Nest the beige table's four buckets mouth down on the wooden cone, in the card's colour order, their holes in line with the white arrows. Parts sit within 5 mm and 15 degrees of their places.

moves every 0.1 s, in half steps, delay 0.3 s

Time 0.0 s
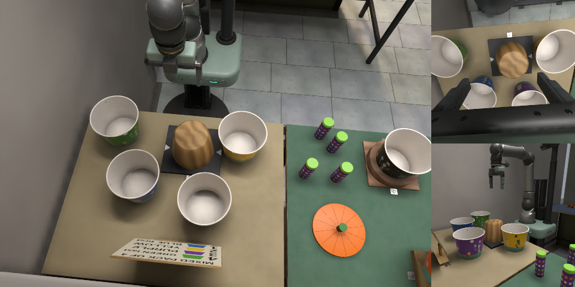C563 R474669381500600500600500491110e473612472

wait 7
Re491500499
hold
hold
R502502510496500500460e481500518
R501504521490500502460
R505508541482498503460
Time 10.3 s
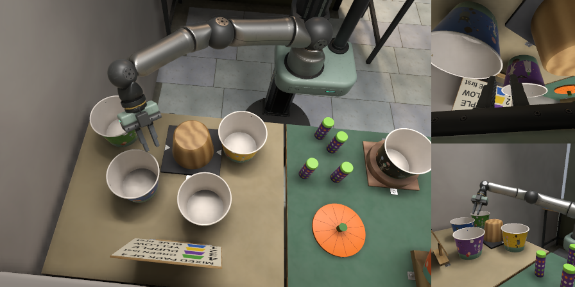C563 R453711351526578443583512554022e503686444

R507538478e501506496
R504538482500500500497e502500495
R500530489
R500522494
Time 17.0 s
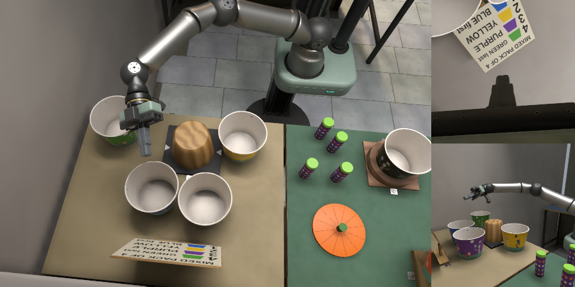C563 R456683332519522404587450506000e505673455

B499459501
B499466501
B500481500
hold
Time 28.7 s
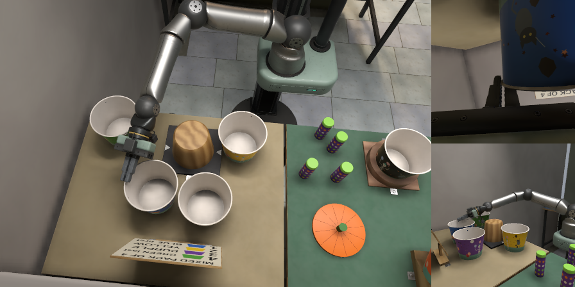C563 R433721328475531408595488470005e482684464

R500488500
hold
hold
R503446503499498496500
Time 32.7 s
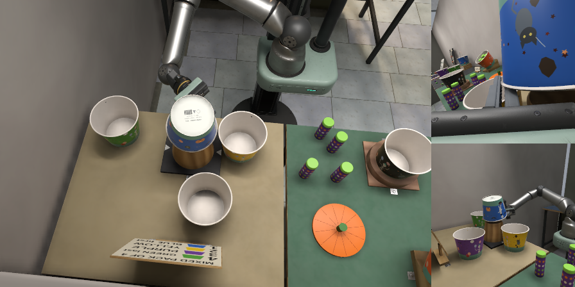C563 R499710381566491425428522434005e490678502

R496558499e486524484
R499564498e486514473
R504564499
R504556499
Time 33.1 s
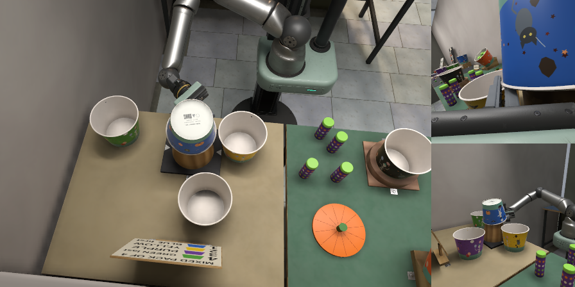C563 R498717381566491425428522434005e488682501

R501544497
R501530497
R502518499501498502510
R502508499500500500508
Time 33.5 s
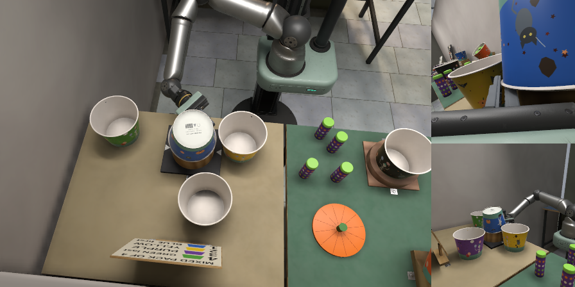C563 R499730381566491425428522434005e485687497

R499502498
hold
R500500500503500501500
R500504500507504502500
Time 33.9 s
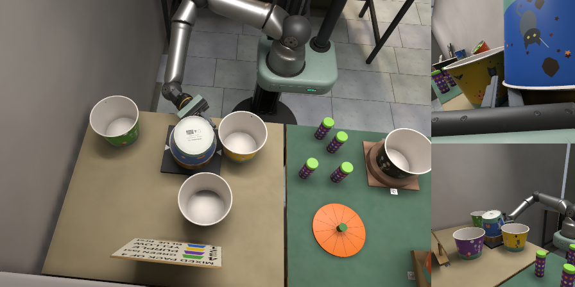C563 R499734380566491425428521434012e484690496

R500510500512508504500
R501518504520512508500
R500522506527516510500
R500524506531516510500
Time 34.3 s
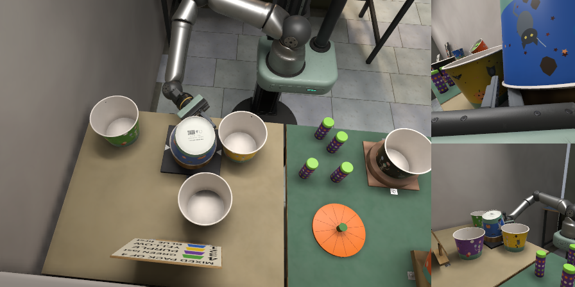C563 R499735380564495424426523436013e485689497

R500528506533516509500
R501528508533516509500
R499526509533514509500
R500524506529512509500
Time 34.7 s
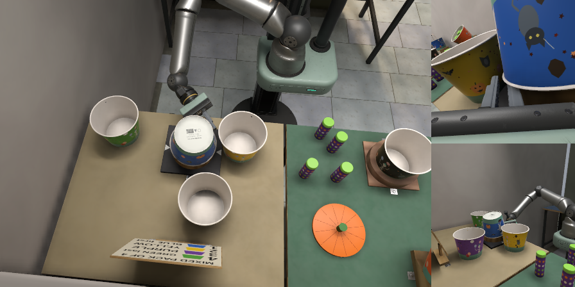C563 R499740381555516418418529451013e488678499

R500520506524510507500
R503512509516506503500
R504502511
R504494518
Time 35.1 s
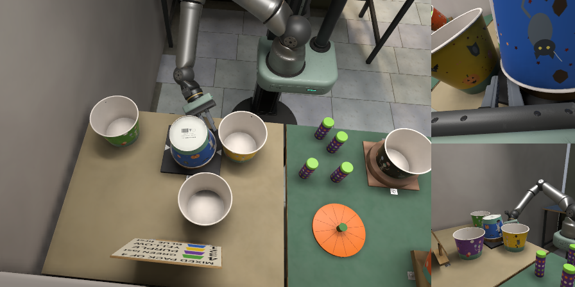C563 R499745383544538419412533467013e493665496

R502486523
R496470529501500502500
R489454534499500503500
R483434529498498505500
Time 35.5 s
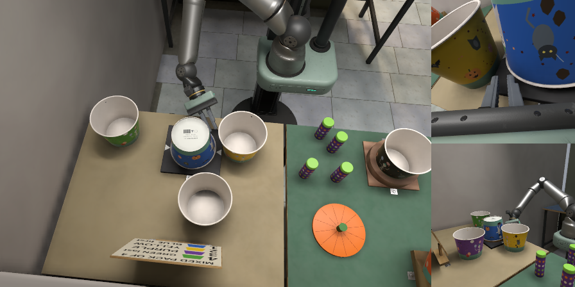C563 R500745386543542420411534470013e496660496

R476416521496496508500e552438503
R474404518495494510500e554438498
R472398516493492511500e555446500
R472398516493492511500e551454501
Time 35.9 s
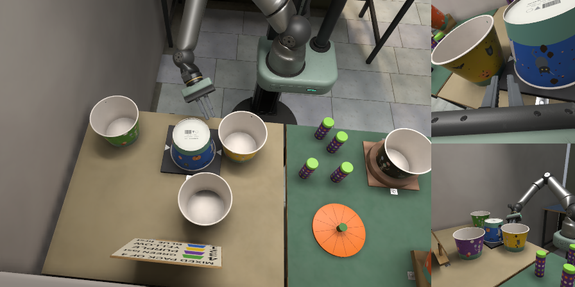C563 R497733393542543420410531469013e504651500

R473402514493494511500e546462498
R479424512494496508500e534474499
R487450507495496504500e519486500
R492474503496498501500
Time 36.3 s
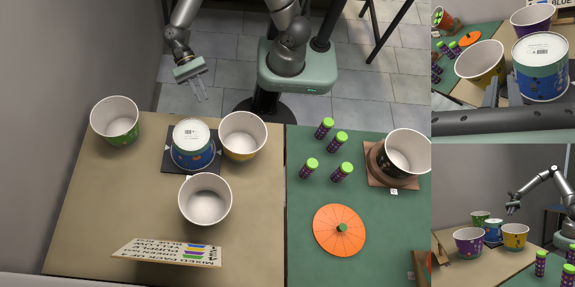C563 R491711397542543420409521464013e517638499

hold
hold
hold
R504502499497494510509
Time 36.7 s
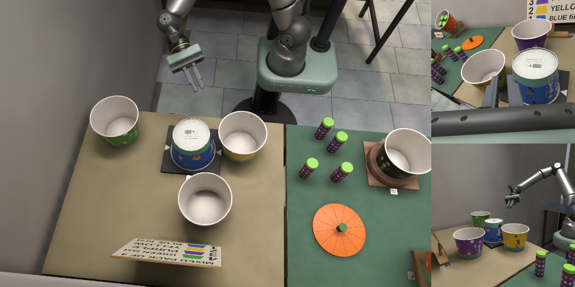C563 R488701398542542420409518461013e522634499

R510502499492486520500
R518504498484476533500
R525506498476466547500
R531506498471460557500
R533508497469456562500
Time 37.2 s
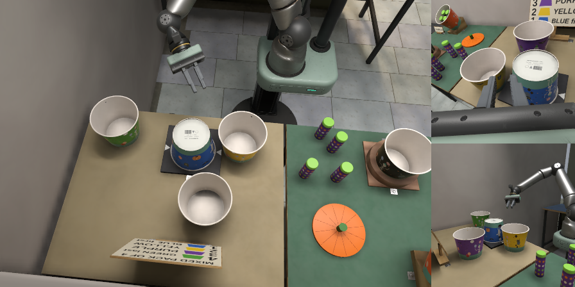C563 R489702398543543421411510456022e522634500

R535508496467452563500
R532508495466450561500
R533506497464450560500
R535506496461448558500
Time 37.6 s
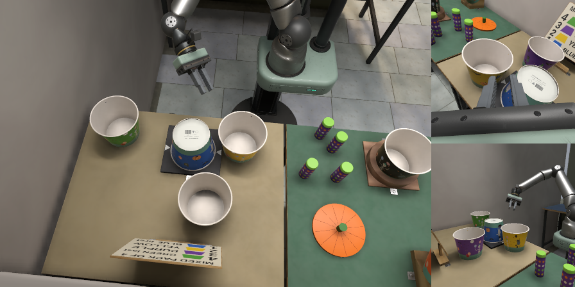C563 R496703397548546425433464435022e519638505

R535508496461448558500
R532508495463448558500
R533506497461448556500
R535508496459446553500
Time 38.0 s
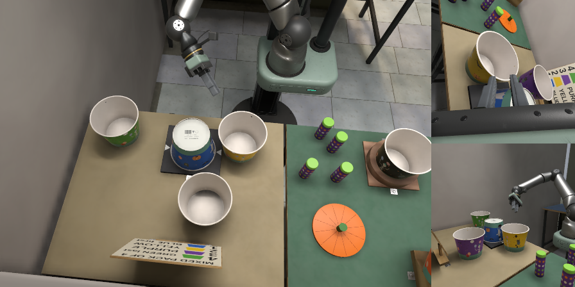C563 R503705396553550432486425435022e515646511

R533508497459446551500
R532506495459444551500
R533506497457444551500
R535508496456444550500
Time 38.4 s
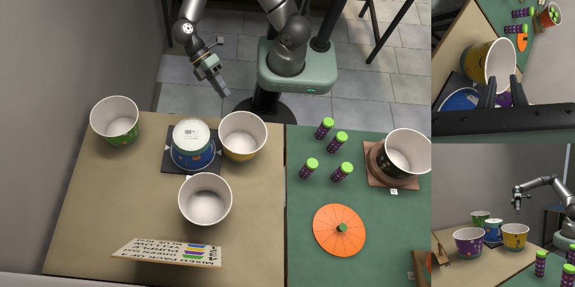C563 R511706395557554438543416467022e509655514

R533508497455442548500
R532508495455442546500
R533508497454442544500e476534485
R533506497456442543500e487504481
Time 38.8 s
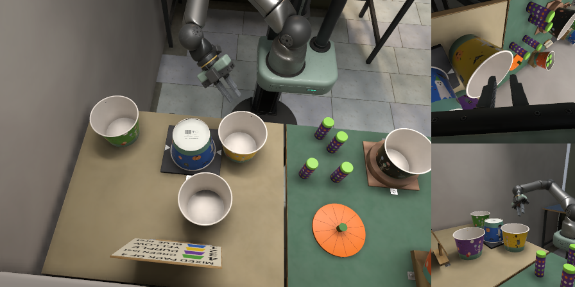C563 R518708395560558445576438519022e502666515

R530506496458444538500e491494482
R527506497461450533500e496490482
R519504500471464525500
R513502500482478515500
